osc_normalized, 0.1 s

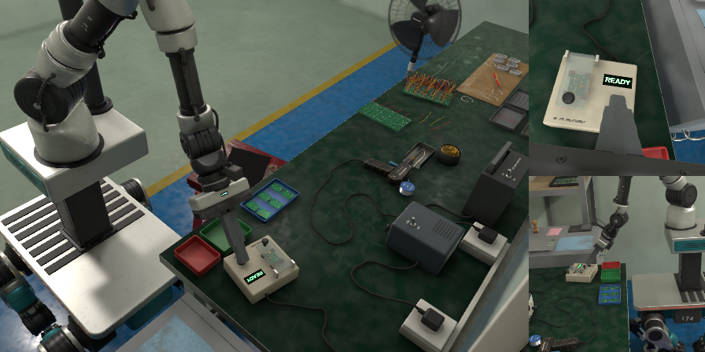R 479 116 63, 59 -13 -79, -21 -98 0, 0. Camera 880 -330 842, -46 58 -67, 75 66 6

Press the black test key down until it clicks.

[-0.001, 0.000, -0.004, 0.000, 0.000, 0.000, 1.00]
